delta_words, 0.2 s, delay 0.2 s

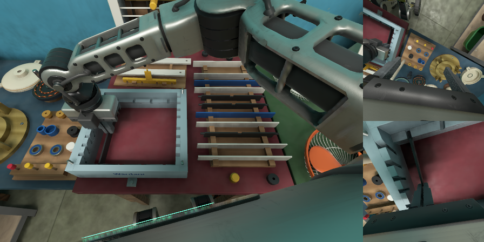R -211 406 233, 0 100 0, 100 0 -1, 3. L -410 164 142, 0 100 0, -97 0 -23, 110. Base. Head -13 57. Camera 440, 0 84 54, 100 0 0

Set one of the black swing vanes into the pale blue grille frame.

R down 1 tipaway 0 open 15 L right 0
